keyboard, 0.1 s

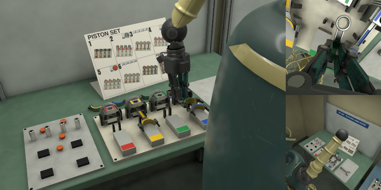R 108 552 900, 8 99 -12, 84 -1 54, 15. Base. Camera 675, -3 52 85, 100 5 0

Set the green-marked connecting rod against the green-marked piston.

> a9 f13 s1 e3 x15
